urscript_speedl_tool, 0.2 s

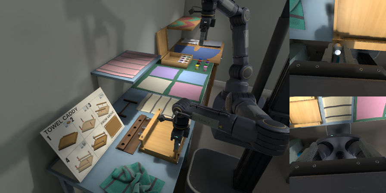R 326 277 1005, 0 100 0, 42 0 91, 110. L 158 669 605, 0 100 0, 41 0 91, 24. Base. Camera 794, 0 54 84, 100 0 0

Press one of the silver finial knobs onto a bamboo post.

speedl(in_tool([0.000, 0.000, 0.000, 0.00, 0.00, 0.00]), a=5) # right
rq_move(0) # right
speedl(in_tool([0.001, 0.001, 0.016, 0.00, 0.00, 0.00]), a=5) # left
rq_move(255) # left
set_base([0.000, 0.000, 0.00])
